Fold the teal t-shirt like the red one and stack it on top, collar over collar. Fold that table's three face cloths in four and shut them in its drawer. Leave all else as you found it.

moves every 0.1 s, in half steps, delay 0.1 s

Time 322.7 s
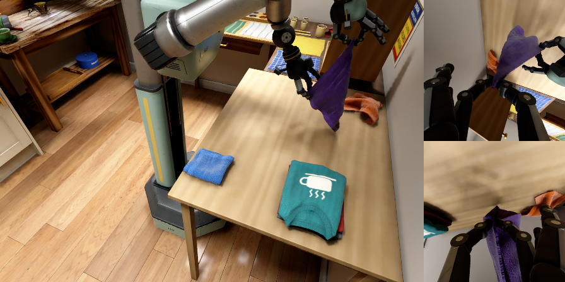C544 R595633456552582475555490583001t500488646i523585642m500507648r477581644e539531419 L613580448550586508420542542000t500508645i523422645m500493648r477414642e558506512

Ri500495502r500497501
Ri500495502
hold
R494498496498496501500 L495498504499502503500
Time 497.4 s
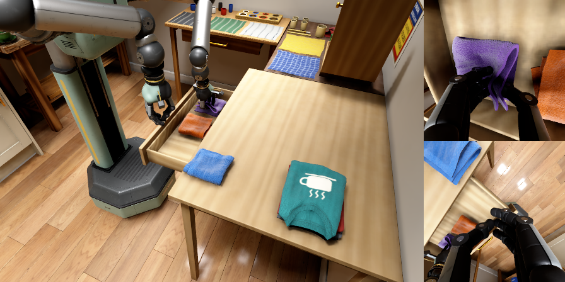C544 R460638426500600500407500463000t500492644i523503646m500506648r477502646e399539394 L501691517512595528457530415003t500510645i523489646m500489647r477489646e496575552

L495498493493500503500t500515499i500491500m500489499r500491500
L495498493493500503500t500515499i500489500m500487499r500489500
L494500492494500502500t500510500i500490500m500490500r500490500
L494500492494500502500m500495500
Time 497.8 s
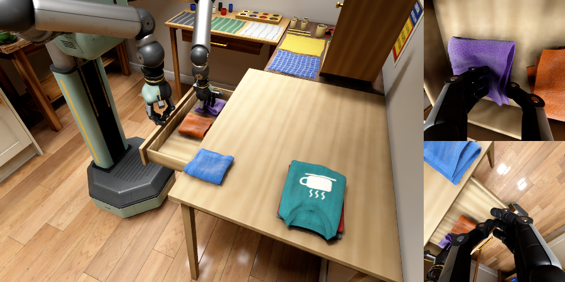C544 R460638426500600500407500463000t500492644i523503646m500506648r477502646e399539394 L500691515510597524457526414024t500522645i523481646m500480646r477481646e497575554

L494498492493500503500i500497500m500498501
L495498493493500503500
L495498493493500503500
L493500494494500502500
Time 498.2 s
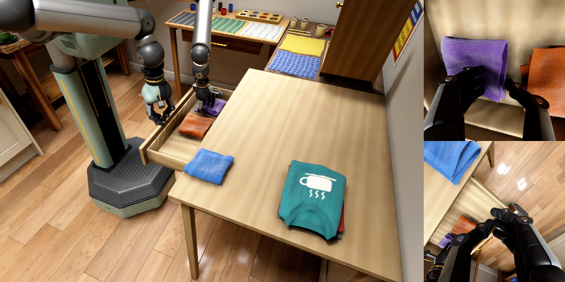C544 R460638426500600500407500463000t500492644i523503646m500506648r477502646e399539394 L499691513508598519456521413035t500527645i523475647m500474647r477475646e497575556

L495500493494500502500
L495500493493500503500
L497498497
hold
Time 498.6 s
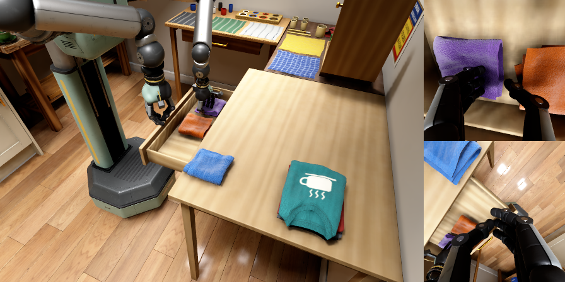C544 R460638426500600500407500463000t500492644i523503646m500506648r477502646e399539394 L498692511506599515456516412035t500527645i523475647m500474647r477475646e498576559

L498498501
hold
L498496501
L499482503496500500500
L501464502492500501500
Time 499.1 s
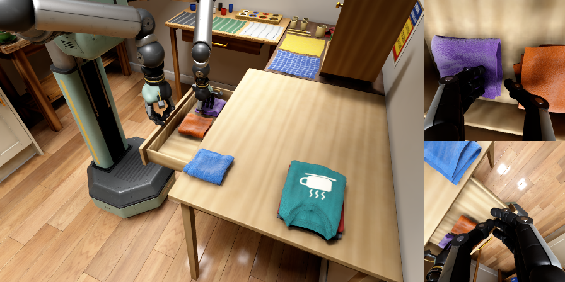C544 R460638426500600500407500463000t500492644i523503646m500506648r477502646e399539394 L498691511506599514455515412035t500527645i523475647m500474647r477475646e498575559

L503444501491498504500
L504432498489498505500
L505428487487496506500
L503436477487494506500
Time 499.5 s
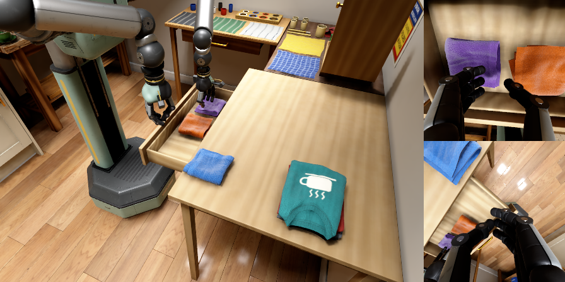C544 R460638426500600500407500463000t500492644i523503646m500506648r477502646e399539394 L498680511504600507456508411035t500527645i523475647m500474647r477475646e499569567

L503450477491494504500
L502466484495496504500
L500482491
hold
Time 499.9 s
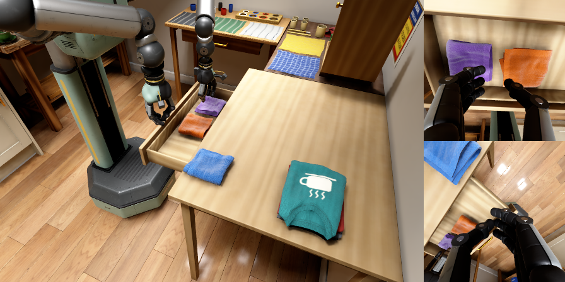C544 R460638426500600500407500463000t500492644i523503646m500506648r477502646e399539394 L499669506500600500460500409035t500527645i523475647m500474647r477475646e499564571

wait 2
Lt500502501i500496501m500498501r500496501
L498498501t500514504i500483503m500486503r500481504
Lt500528505i500449499m500470504r500453500
Lt500540501i500436488m500459500r500440491
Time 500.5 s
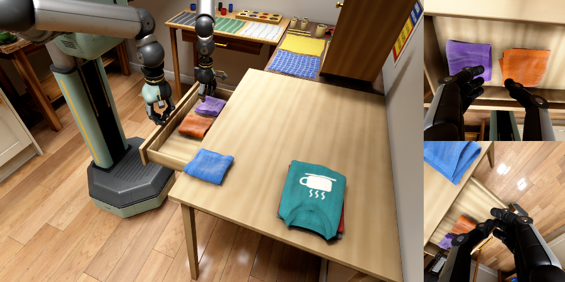C544 R460638426500600500407500463000t500492644i523503646m500506648r477502646e399539394 L499669505499600500459500409041t500530646i523471648m500471648r477470648e499563571

Lt500536498i500447484m500465497r500447483
Lr500465482
Lt500514496i500487491m500490497
Lt500509497i500490492r500490492
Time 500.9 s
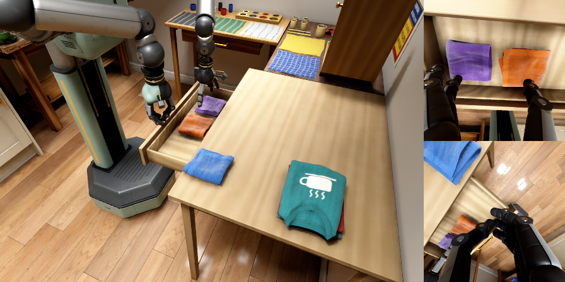C544 R460638426500600500407500463000t500492644i523503646m500506648r477502646e399539394 L499669505499600500459500409121t500568648i523407637m500430648r477407637e499563571

Lt500505498
L498498501499494498500t500499499m500503500
L497496499499486498500t500493500m500507500
L497496497500478500500t500490499m500510499
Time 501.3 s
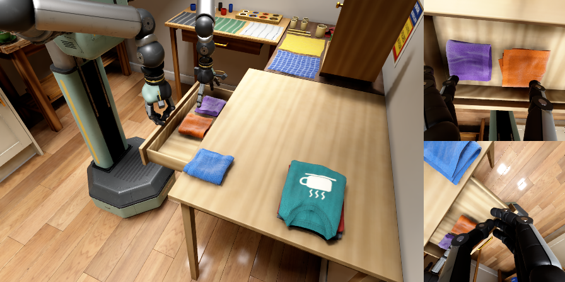C544 R460638426500600500407500463000t500492644i523503646m500506648r477502646e399539394 L499669505500600500461500408126t500575646i523398629m500427647r477398629e499563571

L497494497500470500500t500490499m500510499
L496494495500466500500t500491499m500510499
L496494495500464500500t500492499m500510500
L497494493500464500500t500494500m500511500
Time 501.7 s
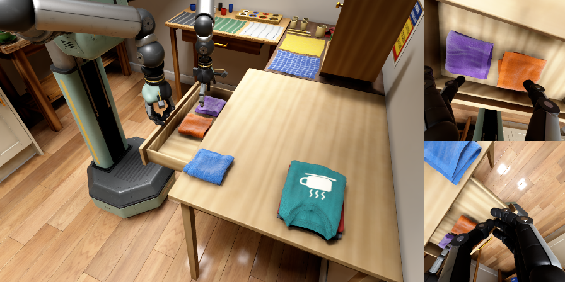C544 R460638426500600500407500463000t500492644i523503646m500506648r477502646e399539394 L498668504500600500481500402106t500563645i523398629m500440646r477397629e499564570

L498494494500464500500t500494500m500511500
L496494495500464500500t500493500m500512500
L496496495500462500500t500492500m500512500
L497496493500462500500t500492499m500512500
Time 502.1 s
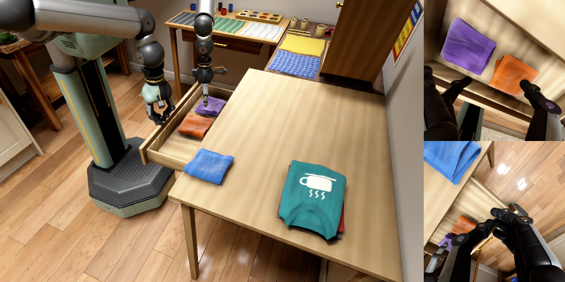C544 R460638426500600500407500463000t500492644i523503646m500506648r477502646e399539394 L498667503500600500508500400086t500556645i523398629m500453646r477397629e499566570

L497496493500464500500t500491500m500512500e499498487
L498498494500466500500t500491500m500511500e497488484
L498498494500464500500t500491500m500505500e498486490
L498496494500464500500t500491500m500505500
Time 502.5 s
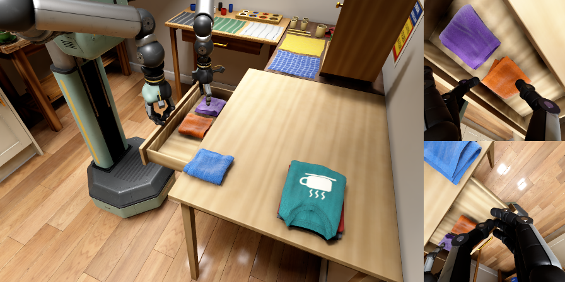C544 R460638426500600500407500463000t500492644i523503646m500506648r477502646e399539394 L498667501500600500535500406063t500548645i523398629m500466646r477397629e499565568

L496498495500464500500t500491500
L498498494500464500500t500490500m500502500
L496500495500464500500t500498500m500503500
L496498495500464500500t500492498i500503503m500515496r500504503e500502489
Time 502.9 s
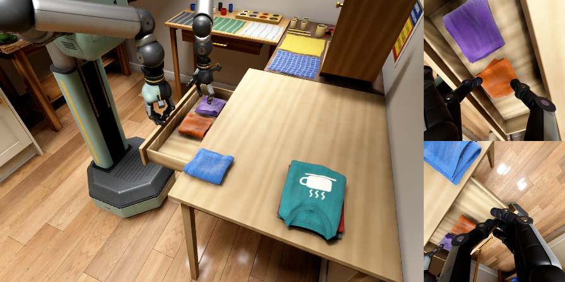C544 R460638426500600500407500463000t500492644i523503646m500506648r477502646e399540394 L497666499500600500560500420049t500538645i523398629m500471646r477397629e499566566

L498500494500464500500t500498500i500499500m500500501r500501500e498492486
L500500496500464500500t500495500m500497501r500499499e498488490
L498502496500464500500i500499499
L498500494500464500500
